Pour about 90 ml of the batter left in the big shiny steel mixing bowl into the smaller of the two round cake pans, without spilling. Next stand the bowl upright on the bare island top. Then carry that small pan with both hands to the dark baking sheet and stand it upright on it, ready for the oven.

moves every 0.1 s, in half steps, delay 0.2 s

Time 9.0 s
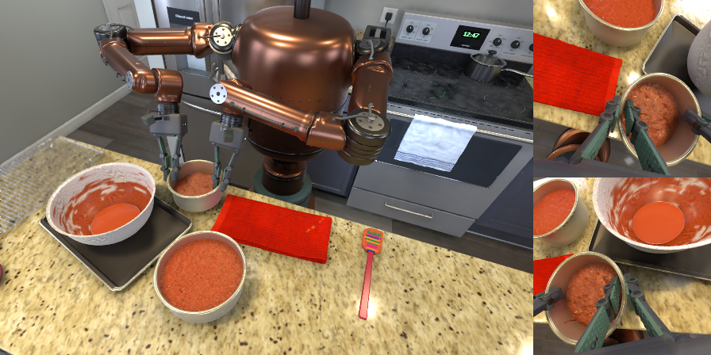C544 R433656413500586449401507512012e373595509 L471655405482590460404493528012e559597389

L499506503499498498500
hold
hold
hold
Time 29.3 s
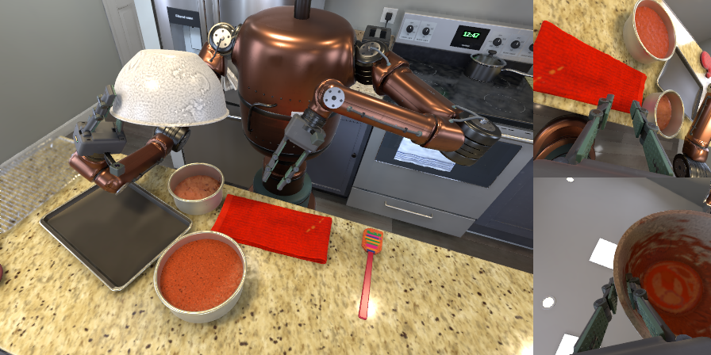C544 R428573383556419484571538559018e420659470 L511641399453582468412459524037e625599395

hold
hold
hold
hold
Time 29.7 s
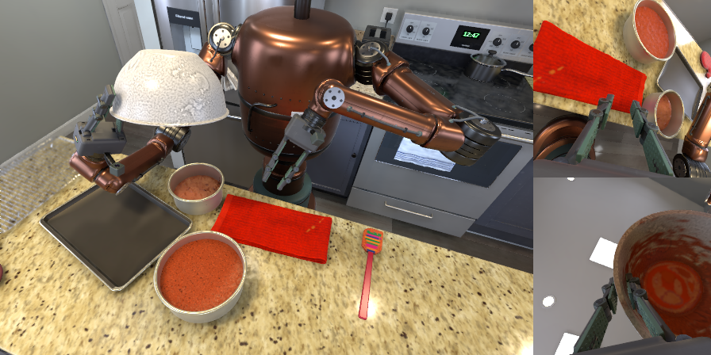C544 R428573383556419484571538559018e420659470 L511641399453582468412459524037e625599395

hold
hold
R501496502501500497500
hold
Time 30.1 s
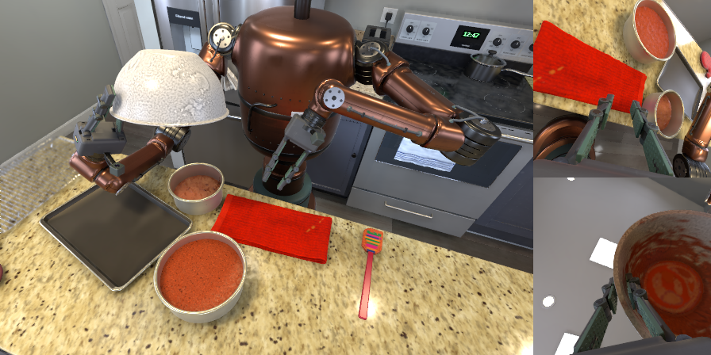C544 R428573383556419484571538559018e420659470 L511641399453582468412459524037e625599395

R503498498503498498500
R505500497508496498500
R509504495513490499500
R513506495519486501500
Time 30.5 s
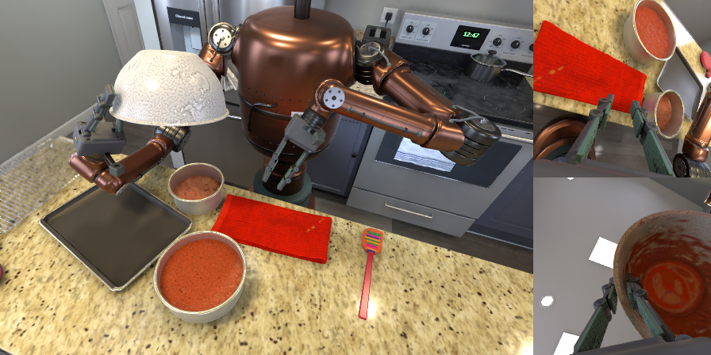C544 R428573383556419485571538559018e420659469 L511641399453582468412459524037e625599395

R518510492523480503500
R523514491527476503500e481494507
R526520492531472505500e477492509
R528522493534470506500
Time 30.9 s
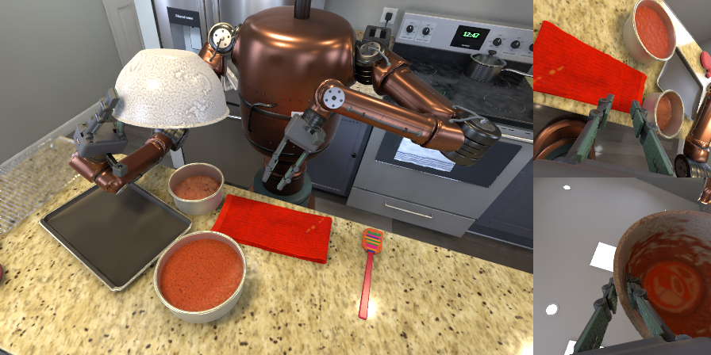C544 R430575381559421483565534568018e417658471 L511641399453582468412459524037e625599395

R529524495536468507500
R530526496536466507500
R530526499537466509500
R529526502537468509500
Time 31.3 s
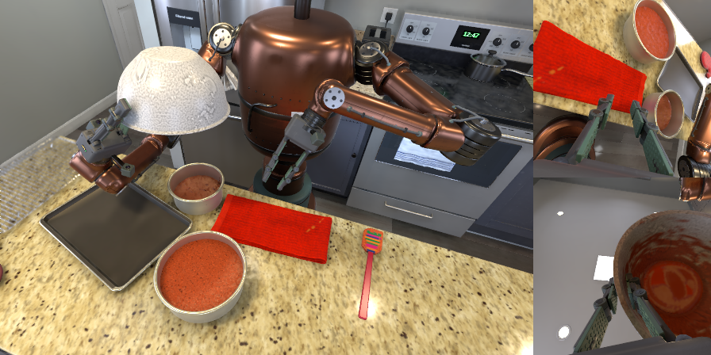C544 R434579380565426481552525582018e414657472 L511641399453582468412459524037e625599395

R528524505535470508500
R525522507532472507500
R520518507526476506500
R517514506524480505500
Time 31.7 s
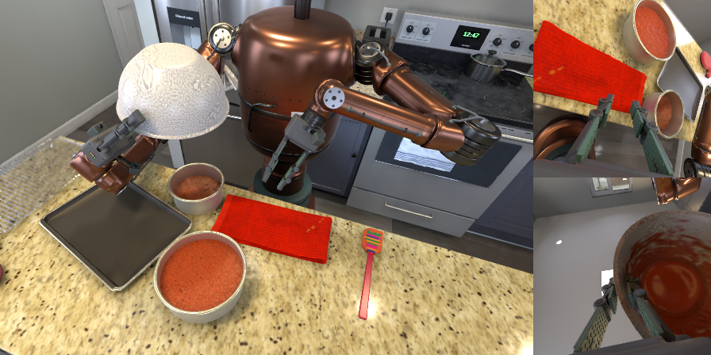C544 R439584380573434481532509594018e408653476 L511641399453582468412459524037e625599395

R512510505518484503500
R507504505
R503500501506496499500
R499496498501504497500
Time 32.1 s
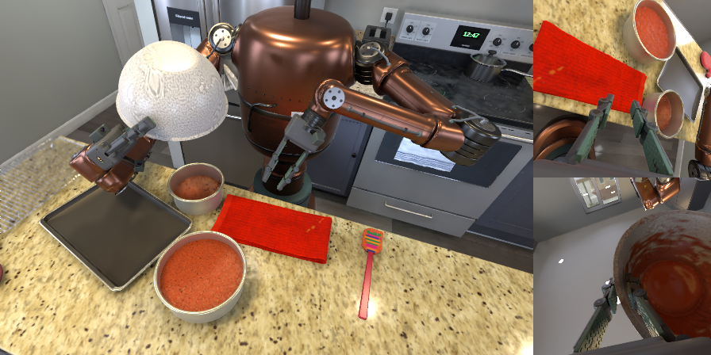C544 R442587381577439483521499598018e405651476 L511641399453582468412459524037e625599395

R495490496495508496500
R491484496491514496500
R485480495485520495500
R481476495480524493500
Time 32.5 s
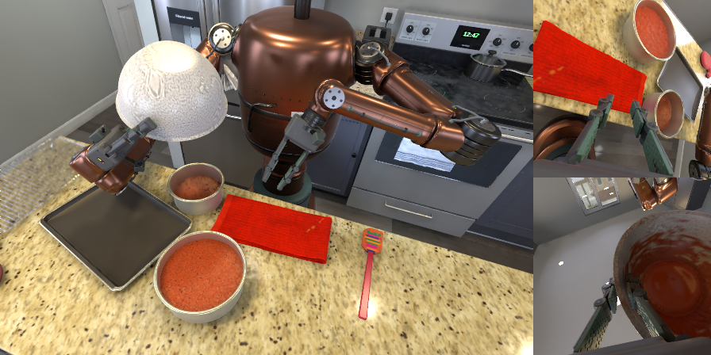C544 R441586381576438483523501597018e406652476 L511641399453582468412459524037e625599395

R477472497476528491500
R476470498473530490500
R474468499472532488500
R472468500470534487500
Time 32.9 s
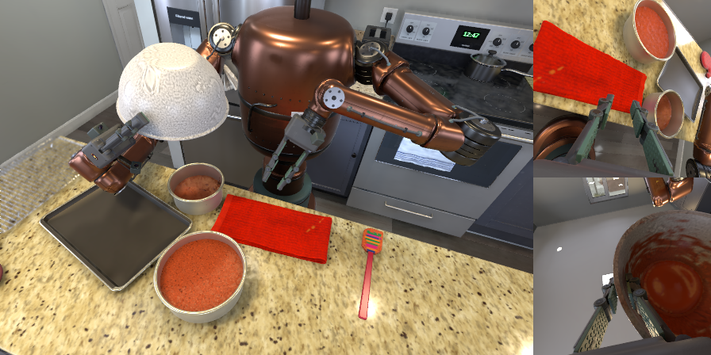C544 R438583380572433481536513592018e409654475 L511641399453582468412459524037e625599395

R471468503470534487500
R471470505470534487500
R474472508472532488500
R476474511477528488500
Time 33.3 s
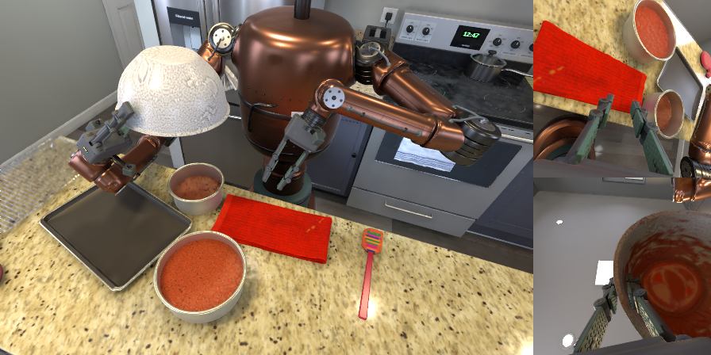C544 R434579380566427481552526582018e413656473 L511641399453582468412459524037e625599395

R481478511481524490500
R484482509483520491500
R488486507489514493500
R493490504494508494500
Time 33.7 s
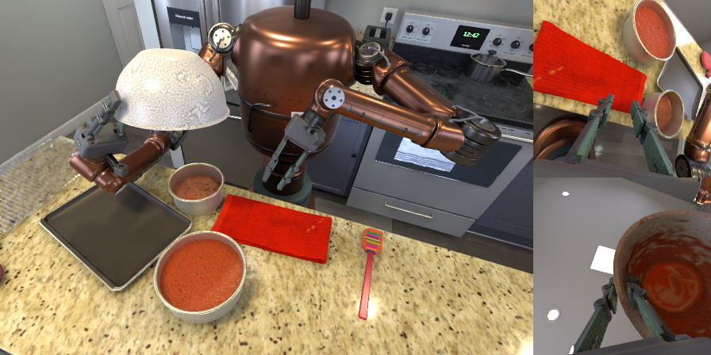C544 R430575382559421483566535567018e418658471 L511641399453582468412459524037e625599395

R498494501
R503498501505498497500
R507502496511492498500
R513506495516486500500
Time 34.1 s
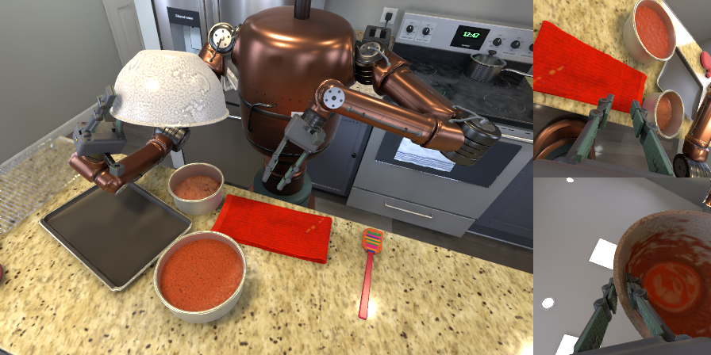C544 R428573382557419485571538560018e420659469 L511641399453582468412459524037e625599395

R518510492522480501500
R523514491527476503500
R525518490531472505500
R527522491535470508500e473488513
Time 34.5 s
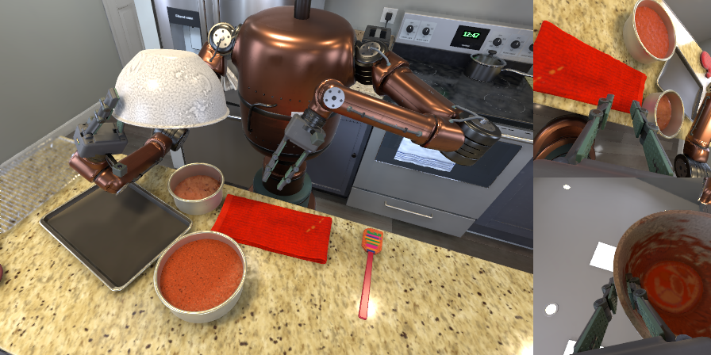C544 R430575381559421483565534568018e418658471 L511641399453582468412459524037e625599395

R529524495536466507500e470486512
R532526495537466509500e470486515
R532526500539466508500
R529526502537468509500
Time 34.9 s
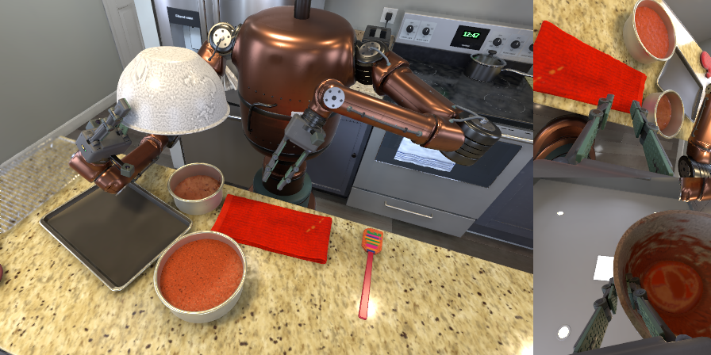C544 R434579380566427481550524583018e413656473 L511641399453582468412459524037e625599395

R526524506535470508500
R525522507531472505500
R520518507526476506500
R517516506523480503500
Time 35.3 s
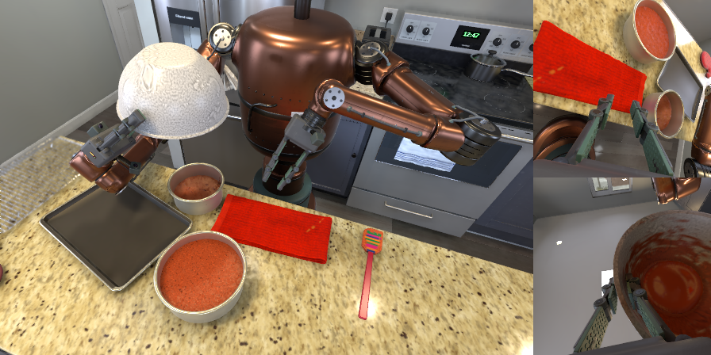C544 R439584380573434481532509594018e408653476 L511641399453582468412459524037e625599395

R512510505518486503500
R506506503513490502500
R504500502507496500500
R500494500502502499500
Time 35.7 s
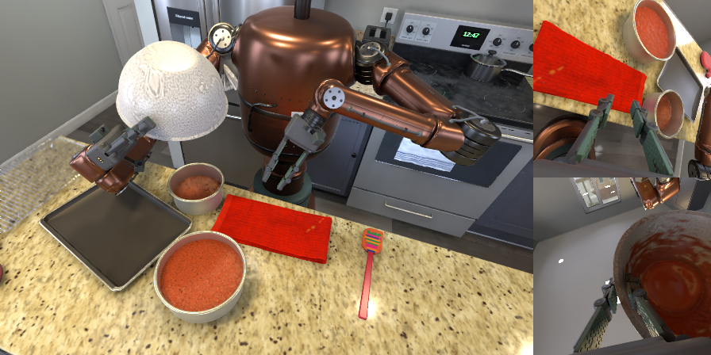C544 R442587381577438482522499598018e405651477 L511641399453582468412459524037e625599395

R496488498495508496500
R491484496488514495500
R485480495484520493500
R480476493480524493500
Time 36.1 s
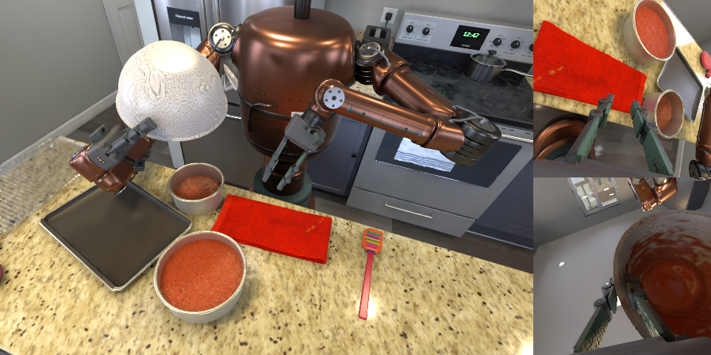C544 R441586381577438482523501597018e406652476 L511641399453582468412459524037e625599395

R476472495476528491500
R475470496473530490500
R474468499472532488500
R473468502471534486500
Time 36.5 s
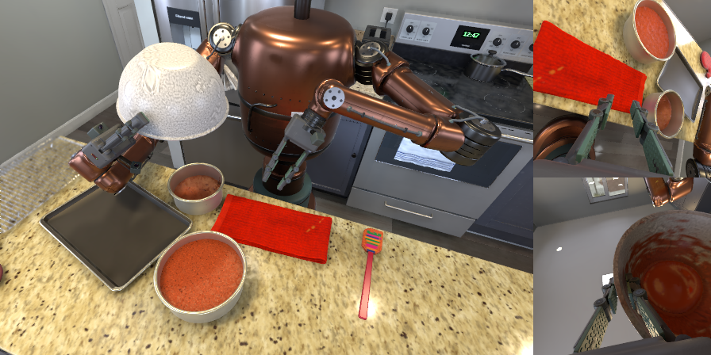C544 R438583380572433481536513592018e409654474 L511641399453582468412459524037e625599395

R472468504470534487500
R472470507470534487500
R473472509472532488500
R475474510477528488500
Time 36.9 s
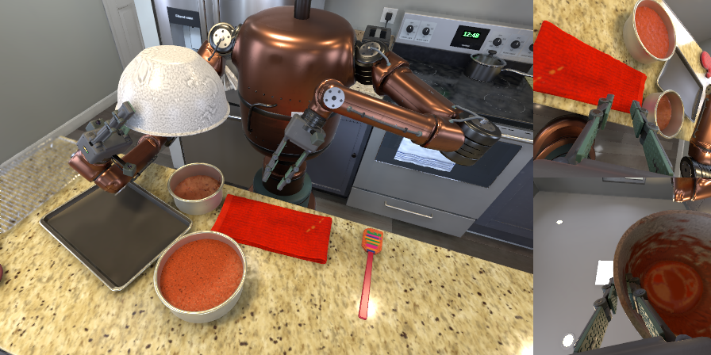C544 R433578380565426481554527580018e415657472 L511641399453582468412459524037e625599395

R480478509481524490500
R484482509483520491500
R488486507489514493500
R493490504494510494500
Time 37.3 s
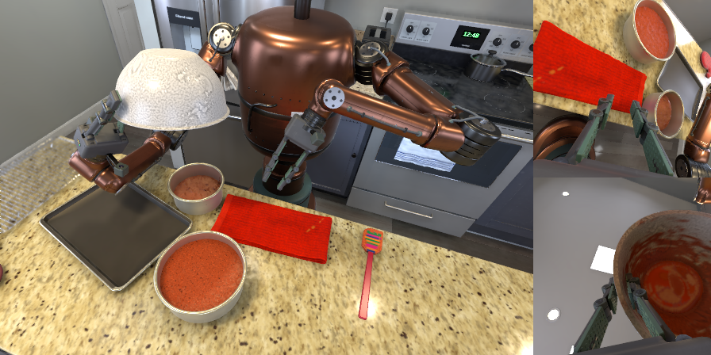C544 R429574382559421483567536565018e419658470 L511641399453582468412459524037e625599395

hold
hold
R501496502502500496500
hold
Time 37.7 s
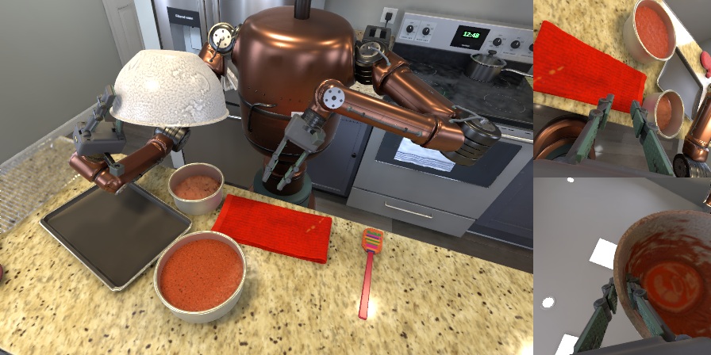C544 R428573383556419484571538559018e420659470 L511641399453582468412459524037e625599395

hold
R500496500502500496500
hold
hold
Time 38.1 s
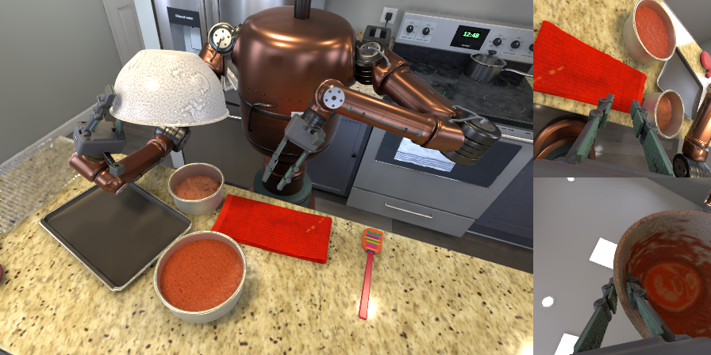C544 R428573383556419484571538559018e420659470 L511641399453582468412459524037e625599395

R503498498503498498500
R506500499506496499500
R510504497512490500500
R513506495516486500500
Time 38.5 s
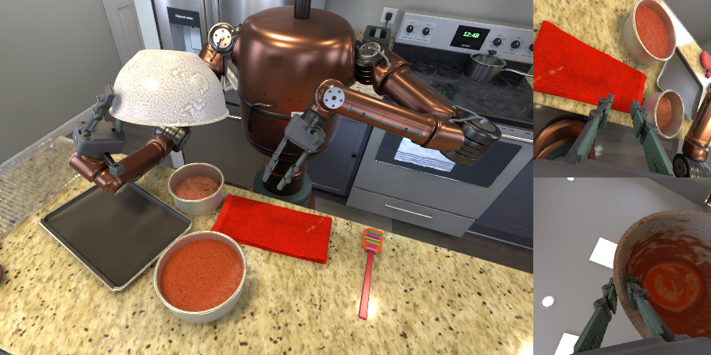C544 R428573382556419485571538559018e420659469 L511641399453582468412459524037e625599395

R517510493522482501500
R522514490527478503500
R525518490531472505500
R528522493534468506500
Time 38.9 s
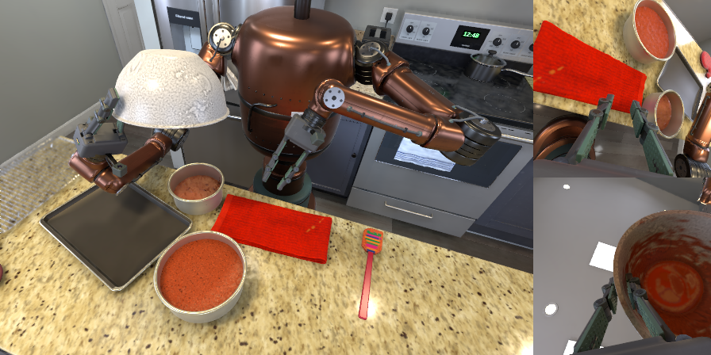C544 R430575381559421483565534568018e418658471 L511641399453582468412459524037e625599395

R529524495536466507500e470486513
R530526496537466509500e471486514
R530526499537468509500
R529526502536468507500
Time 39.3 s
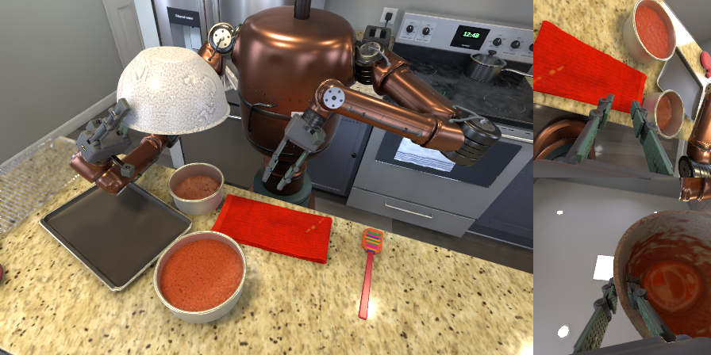C544 R434579380566427482550524583018e413656473 L511641399453582468412459524037e625599395

R528524505534470506500
R525522507532470507500
R522518506527476507500
R517514506524480505500
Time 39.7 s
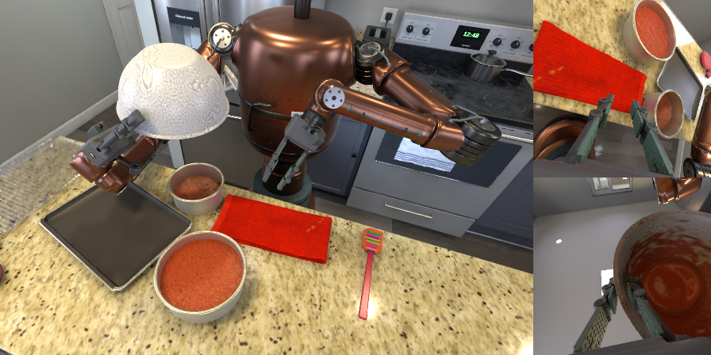C544 R439584380572434481533509594018e408653475 L511641399453582468412459524037e625599395

R512510505520486502500
R507506505514490501500
R504500502507496500500
R500496500502502499500
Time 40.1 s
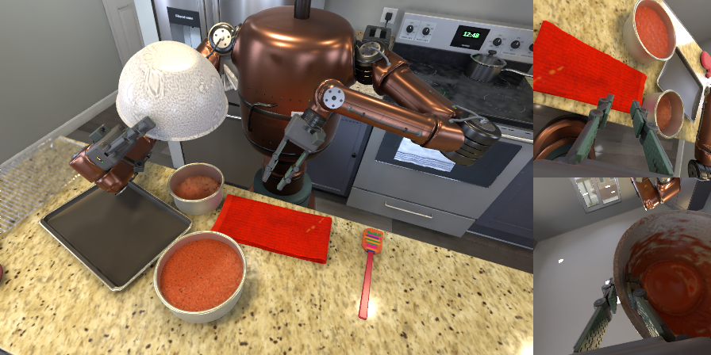C544 R442586381577438482522499598018e406651477 L511641399453582468412459524037e625599395

R496490498495508499500
R491486496491512496500
R485480495484518493500
R483476494481524490500
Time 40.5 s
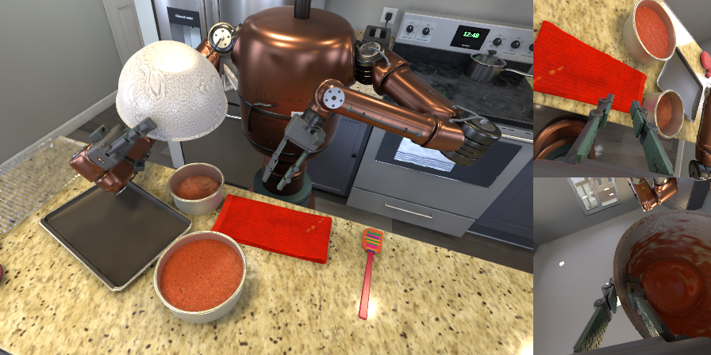C544 R442586381577439482522500598018e406651476 L511641399453582468412459524037e625599395

R478472494476528491500
R475470496473532490500
R474468499472532488500
R470468501470534487500
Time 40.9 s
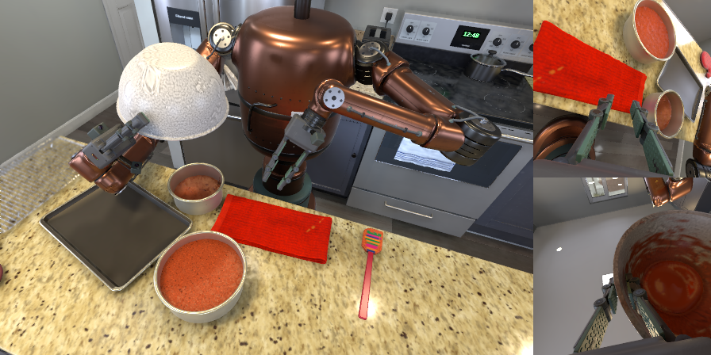C544 R439583380573434481534511593018e409653475 L511641399453582468412459524037e625599395

R472468504470534487500
R472470507471534489500
R474472508473532490500
R475474510477528488500
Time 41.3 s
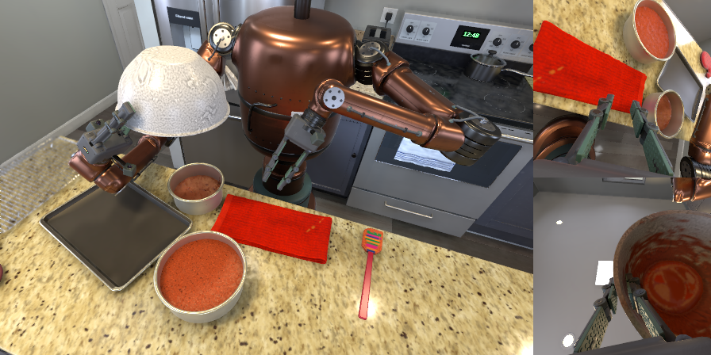C544 R433578380565426481554527580018e415657472 L511641399453582468412459524037e625599395

R480478509480524489500
R484480509483520491500
R488484507489514493500
R493490504493510495500
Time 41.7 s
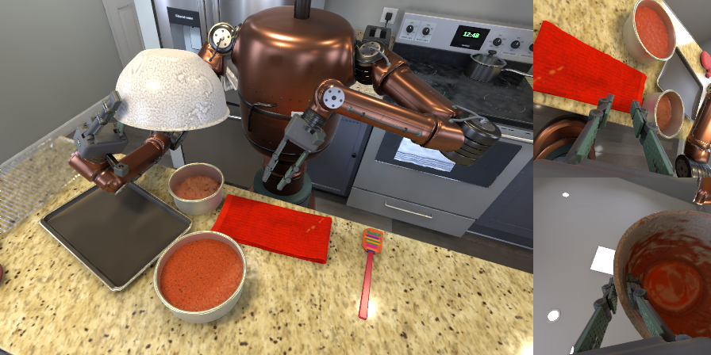C544 R429575382559421483567536565018e419659470 L511641399453582468412459524037e625599395

R497494502499502494500
R502498499504498495500
R508502498511492498500
R513506495516486500500
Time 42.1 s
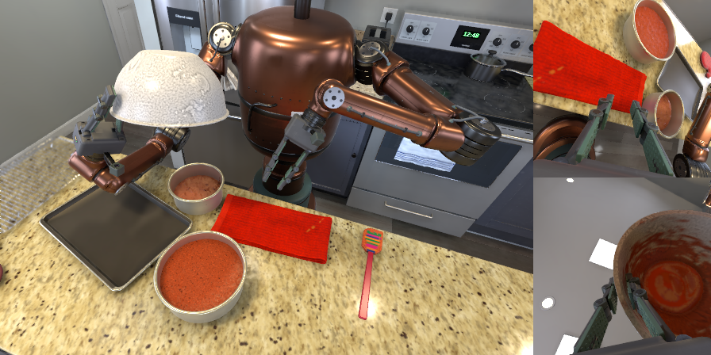C544 R428573382557419485571538560018e420659469 L511641399453582468412459524037e625599395

R517510493522482501500
R522514490527476503500
R526518489531472505500
R528522493534470506500
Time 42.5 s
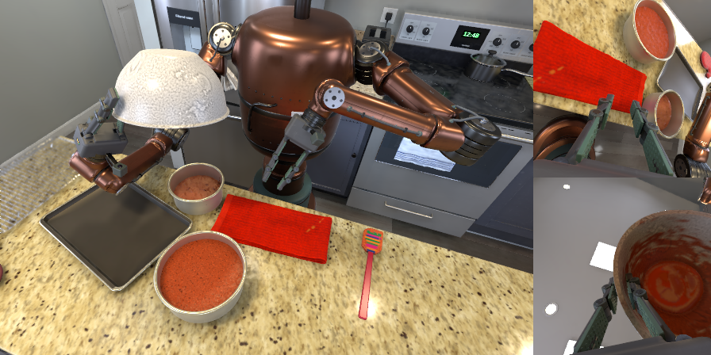C544 R430575382559421483565534568018e418658471 L511641399453582468412459524037e625599395

R529524495535468508500
R530526496537466509500
R530526499537466509500
R529526502537466509500e470484513
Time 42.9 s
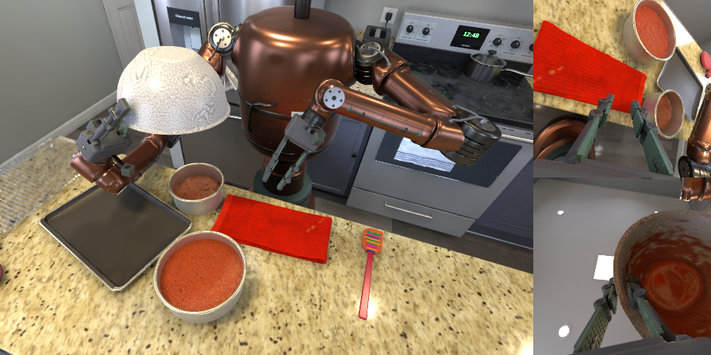C544 R434579380565427481551524583018e413656473 L511641399453582468412459524037e625599395

R528524505535470508500
R525522507531472505500
R522518506528476505500
R517516506524478505500
